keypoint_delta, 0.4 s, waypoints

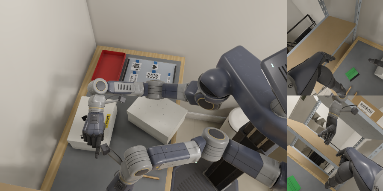R -170 902 345, -1 85 -52, -2 -52 -85, 65, tips 15 -8 124, 15 100 125, 6 43 74, -10 40 66, -22 39 60. L -85 881 207, 1 92 38, 54 -32 78, 96, tips 15 12 123, 21 -101 126, 4 -106 125, -13 -107 122, -28 -104 102. Base. Camera 1209, 1 84 55, 100 -1 0

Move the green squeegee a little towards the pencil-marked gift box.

R520561463501495514490539554t500519490i500478482m500500500r501500501l500500499 L500500500t500500500i500496498
